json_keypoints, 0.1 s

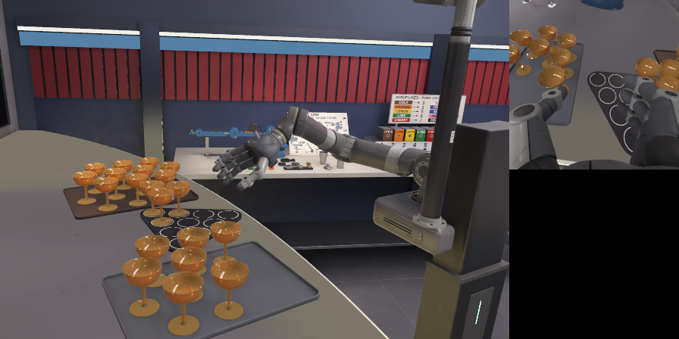R 288 615 195, -7 82 -57, 100 9 0, 96, tips 0 -61 176, 30 58 178, 0 59 179, -30 58 178. Base. Camera -777 1115 575, 84 -45 -29, -46 -88 3
{"arm": {"points": [296.2, 516.6, 263.3, 229.7, 609.5, 194.6, 345.4, 619.8, 194.7], "thumb": [0.0, -60.5, 176.0], "index": [30.3, 58.3, 177.9], "middle": [0.0, 58.9, 178.6], "ring": [-30.3, 58.1, 177.9]}, "base": [0.0, 0.0, 0.000]}

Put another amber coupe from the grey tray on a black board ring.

{"arm": {"points": [248.6, 526.3, 258.1, 178.6, 616.8, 189.4, 294.6, 631.2, 189.5], "thumb": [0.0, -61.2, 176.0], "index": [30.3, 58.6, 177.9], "ring": [-30.3, 58.4, 177.9]}, "base": [0.1, 0.0, 0.000]}
